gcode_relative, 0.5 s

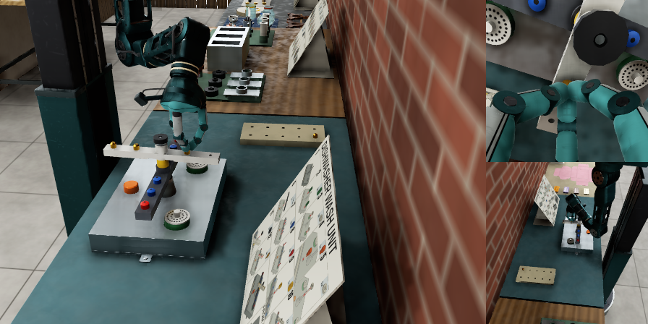R 241 -206 983, 1 -1 -100, 11 99 -1, 0, tips 0 -6 152, 7 4 153, -7 4 153. Base. Camera 544 -1183 1504, -15 86 -49, 99 17 0

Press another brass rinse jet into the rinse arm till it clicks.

G91 G1 X3.6 Y-0.4 Z36.1 A-0.3 B0.4 C1.0 S25.3
M100 (thumb) 0.0 -20.6 2.8
M100 (index) 20.8 11.5 3.6
M100 (middle) -20.0 11.0 4.7
